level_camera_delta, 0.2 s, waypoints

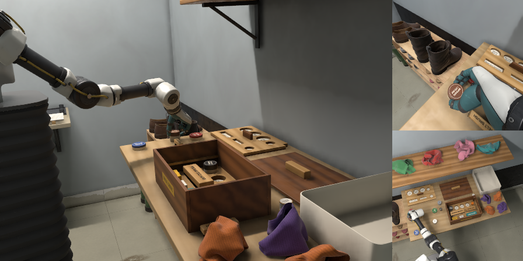R -113 440 1535, -34 91 25, 78 13 61, 39, tips 15 19 125, 24 72 126, 6 73 126, -10 40 66, -21 39 59. Base. Camera 476, -2 27 96, 100 6 0

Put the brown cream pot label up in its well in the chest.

R500500500500500500485t501508498i499498499m500498498r500500498l500500498 B500500500
